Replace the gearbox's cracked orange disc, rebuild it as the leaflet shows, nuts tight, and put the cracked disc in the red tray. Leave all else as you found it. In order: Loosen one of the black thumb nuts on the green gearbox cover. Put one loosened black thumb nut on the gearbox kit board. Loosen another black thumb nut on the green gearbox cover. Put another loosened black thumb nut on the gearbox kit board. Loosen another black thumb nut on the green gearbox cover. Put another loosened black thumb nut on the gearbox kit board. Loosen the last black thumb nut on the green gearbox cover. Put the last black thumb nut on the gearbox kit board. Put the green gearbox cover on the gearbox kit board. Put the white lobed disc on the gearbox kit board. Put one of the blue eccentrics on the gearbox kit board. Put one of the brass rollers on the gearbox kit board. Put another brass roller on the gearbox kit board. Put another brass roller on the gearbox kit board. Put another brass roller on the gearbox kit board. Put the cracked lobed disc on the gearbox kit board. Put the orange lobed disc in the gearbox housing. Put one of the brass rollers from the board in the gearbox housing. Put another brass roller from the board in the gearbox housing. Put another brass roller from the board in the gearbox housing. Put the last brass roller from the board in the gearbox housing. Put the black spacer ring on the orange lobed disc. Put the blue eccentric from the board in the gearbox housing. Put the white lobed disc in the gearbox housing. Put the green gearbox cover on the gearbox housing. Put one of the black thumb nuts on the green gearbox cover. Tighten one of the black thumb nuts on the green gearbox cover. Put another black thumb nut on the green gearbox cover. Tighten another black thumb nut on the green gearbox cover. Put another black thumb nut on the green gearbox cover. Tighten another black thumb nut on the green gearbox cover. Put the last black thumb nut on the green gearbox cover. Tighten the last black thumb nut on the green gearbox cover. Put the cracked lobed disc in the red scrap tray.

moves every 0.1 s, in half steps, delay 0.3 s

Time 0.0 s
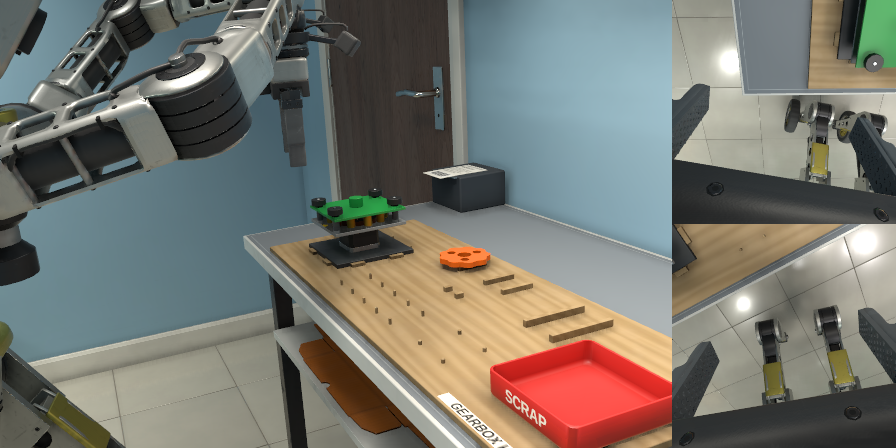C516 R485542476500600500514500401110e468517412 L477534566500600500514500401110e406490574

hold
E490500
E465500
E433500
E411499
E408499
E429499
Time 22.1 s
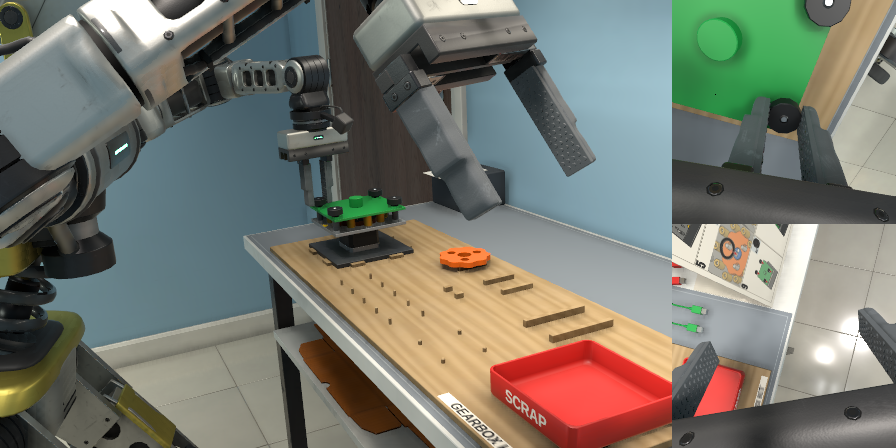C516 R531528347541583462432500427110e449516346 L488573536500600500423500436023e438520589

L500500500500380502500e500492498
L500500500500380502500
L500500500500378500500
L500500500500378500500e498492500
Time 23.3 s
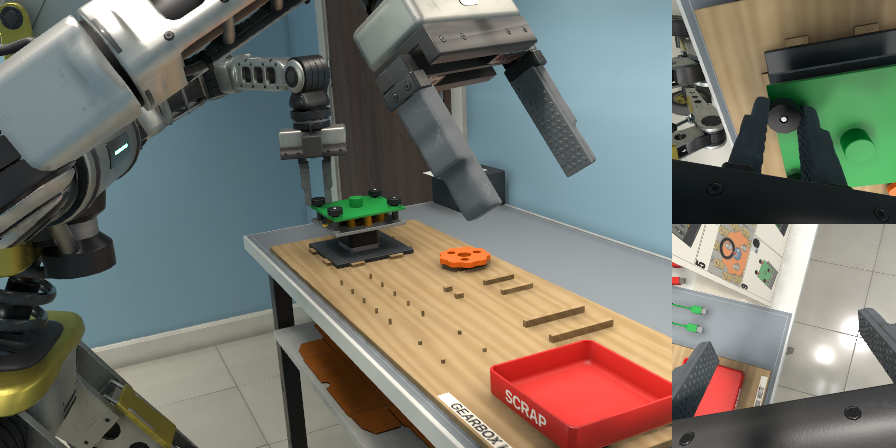C516 R531528347541583462432500427110e449516346 L488573536500600500598500520023e438517588

hold
L500500500500506500515
L500500500500518500511
L500500500500556500500
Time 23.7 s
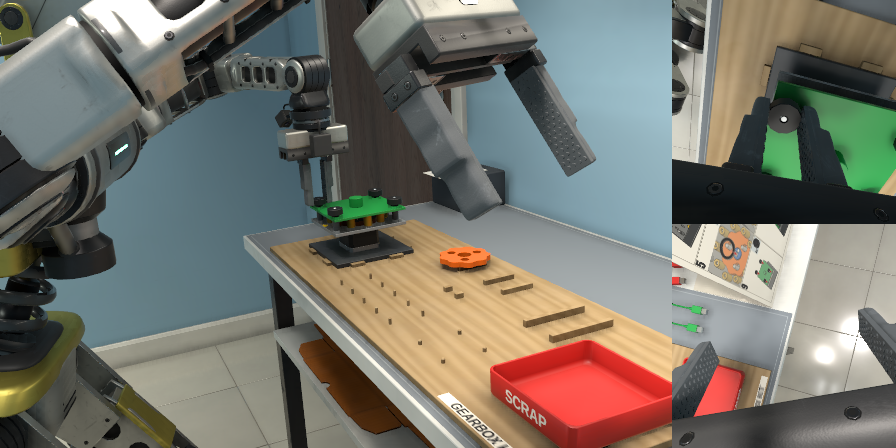C516 R531528347541583462432500427110e449516346 L488573536500600500592500540023e438517588

L500500500500596500500e502498498
L500500500500614500500
L500500500500618500500
L500500500500620500500
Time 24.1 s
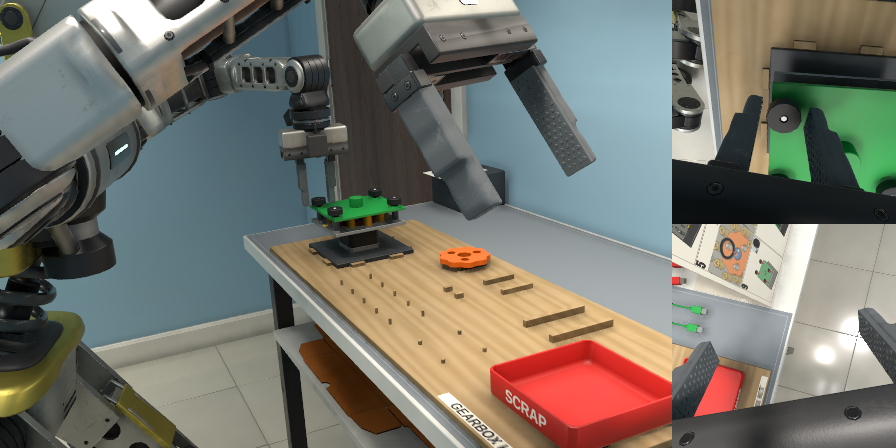C516 R531527347541583462432500426110e449516346 L488573536500600500600500491034e438518588

L500500500500620500500
L500500500500620500500e500500500
L500500500500620500500
L500500500500620500500
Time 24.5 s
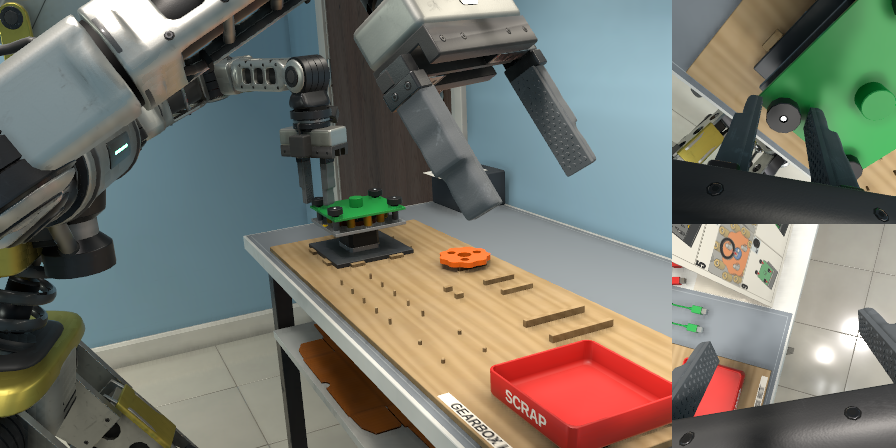C516 R531528347541583462432500426110e449516346 L488573536500600500557500418034e438519589

L500500500500618500500
L500500500500618500500e502504500
L500500500500620500500
L500500500500620500500
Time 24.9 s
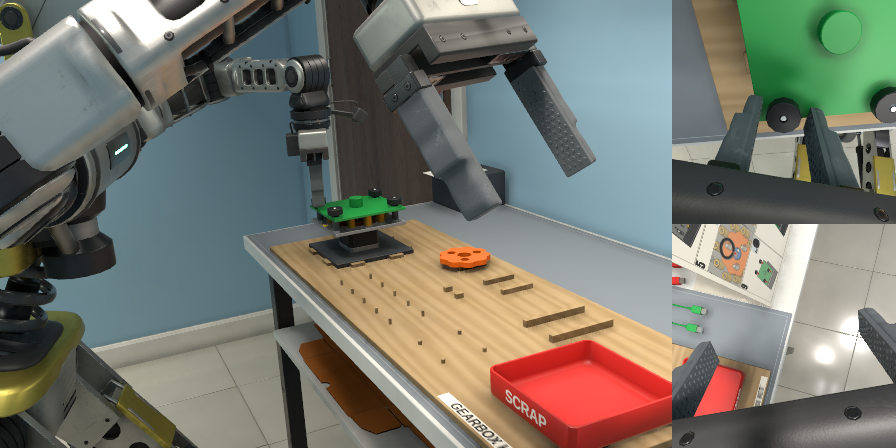C516 R531528347541583462432500427110e449516346 L488573536500600500484500401034e439520589

L500500500500620500500e500502500
L500500500500620500500
L500500500500620500500
L500502500500618500500e502504500
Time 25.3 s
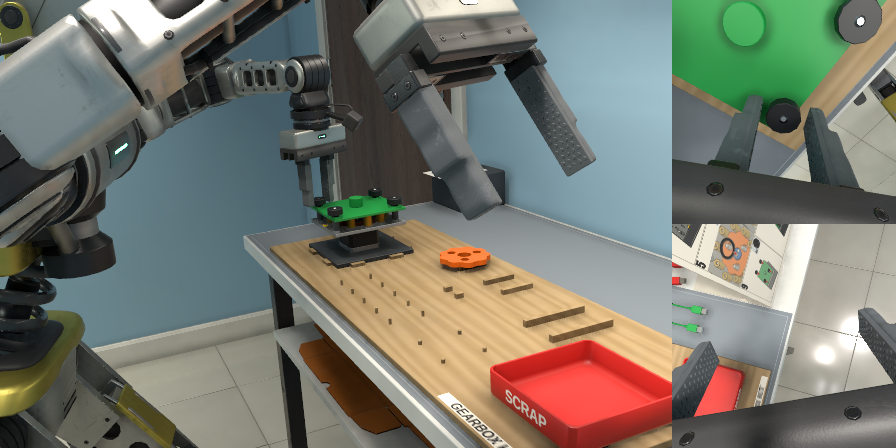C516 R531528347541583462432500427110e449516346 L488573536500600500409500460034e439521589

L500500500500618500500
L500500500500620500500
L500500500500620500500e500500500
L500500502500620500500
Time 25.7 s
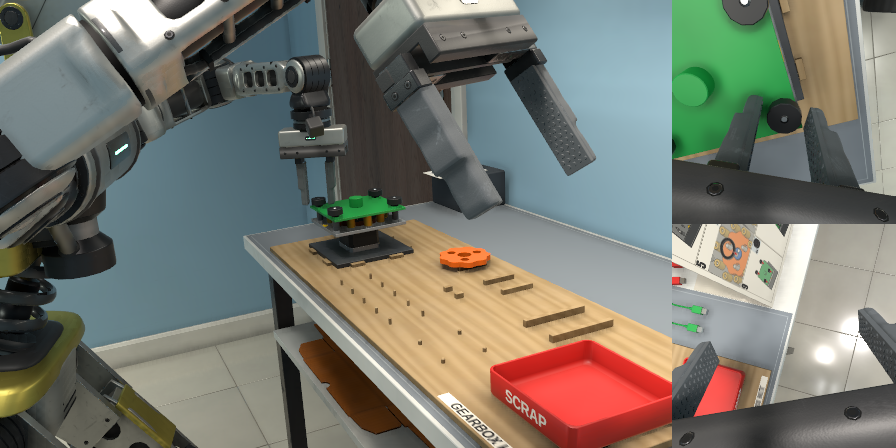C516 R531527347541583462432500426110e449516346 L488573536500600500406500534034e439522589

L500500500498620500500
L500500500498618500500
L500500500500618500500e500500500
L500500500500620498500
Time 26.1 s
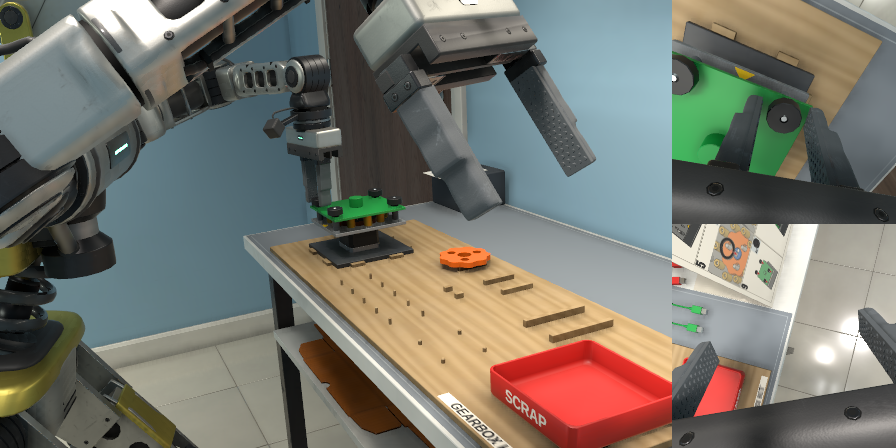C516 R531528347541583462432500427110e449516346 L488573536500600500467500594034e439523589

L500500500500612498500
L500500500500570500500
L500500500500526500500
hold
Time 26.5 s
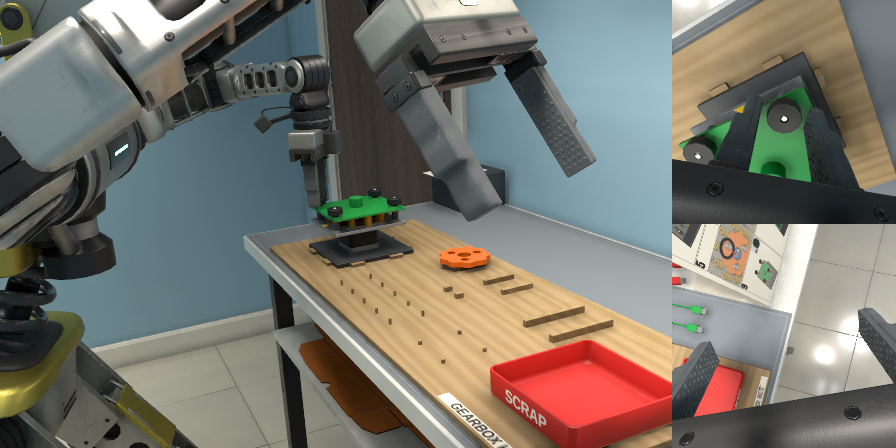C516 R531528347541583462432500427110e449516346 L488573536500600500549500587034e439524589

L500500500500500500500
L500500500500500500480
hold
hold
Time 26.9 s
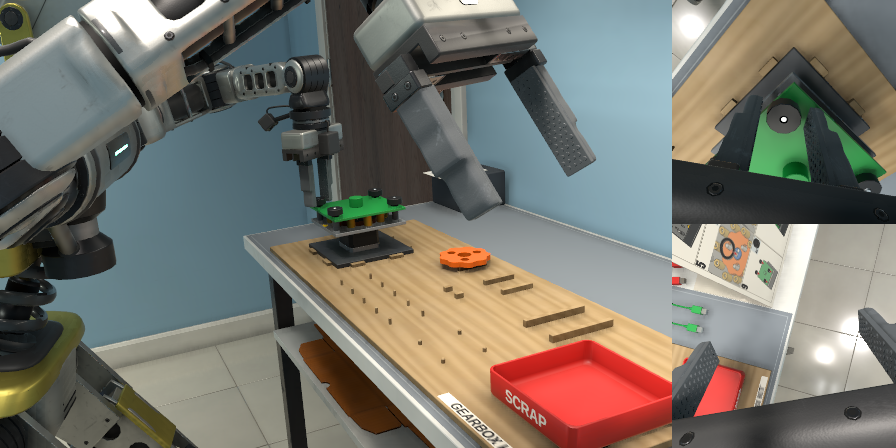C516 R531528347541583462432500426110e449516346 L488573536500600500559500580032e439524589

hold
L500500500500492500500
L500500500500450500500
L500500500500406500500e498490500
L500500500500384500500
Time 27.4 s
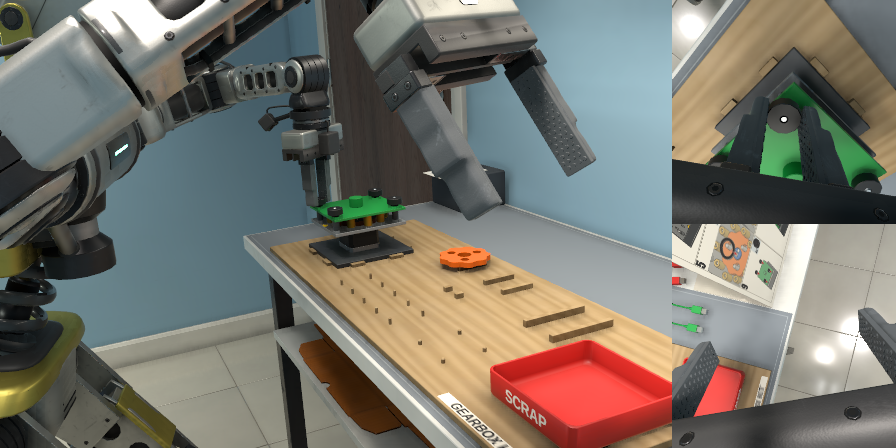C516 R531528347541583462432500426110e449516346 L488573536500600500558500582025e439524589

L500500500500380500500
L500500500500380500500
L500500500500380500500e498492500
L500500500500380500500
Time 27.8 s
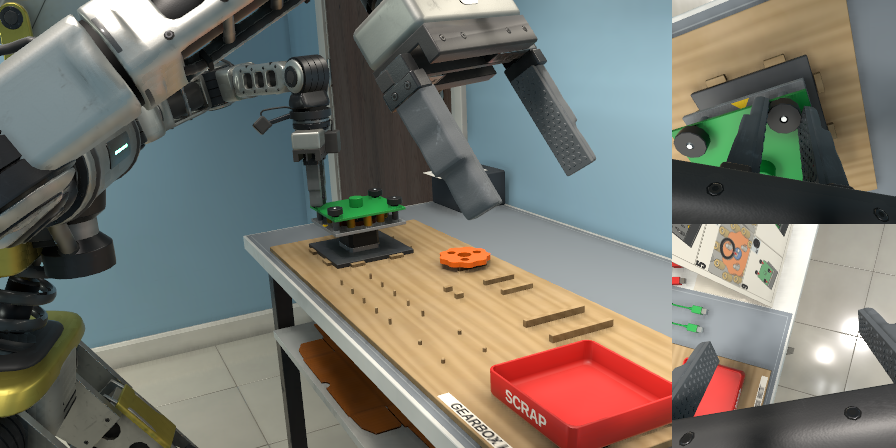C516 R531528347541583462432500426110e449516346 L488573536500600500484500599025e439523589

L500500500500380500500
L500500500500378500500
L500500500500378500500e500492498
L500500500500380500500
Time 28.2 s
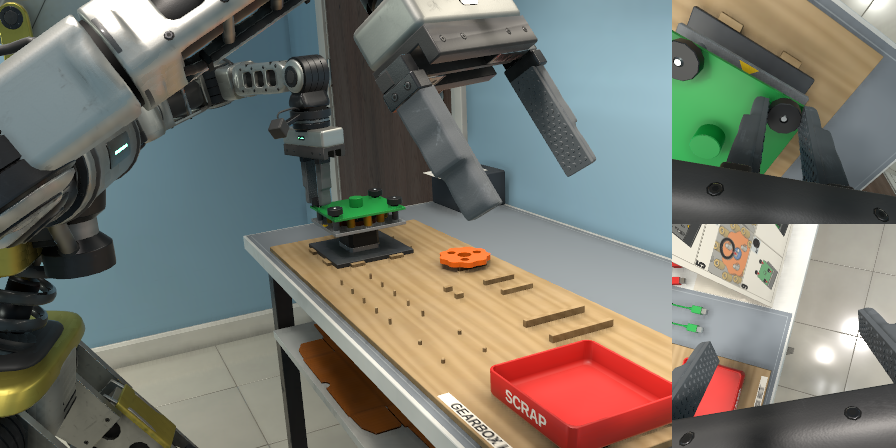C516 R531528347541583462432500427110e449516346 L488573536500600500414500551025e439522589

L500500500500380500500
L500500500500380500500
L500500500500380502500e500492498
L500500500500380502500
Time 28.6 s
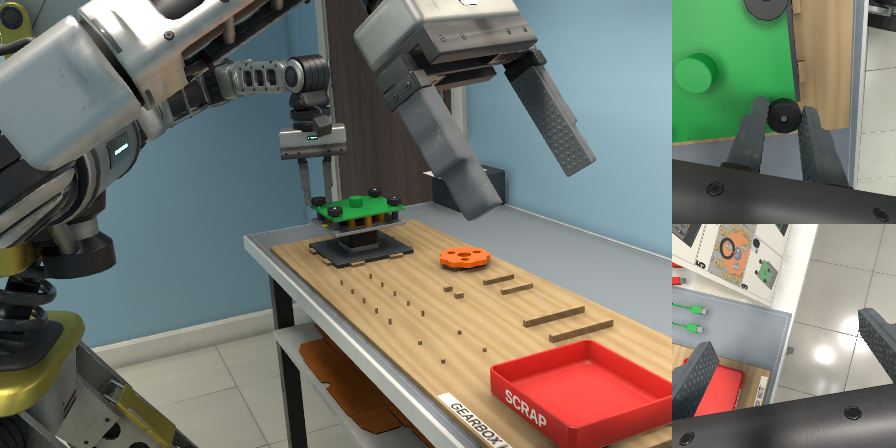C516 R531528347541583462432500427110e449516346 L488573536500600500403500476025e439521589

L500500500500378500500
L500500500500378500500e500492498
L500500500500380500500
L500500500500380500500
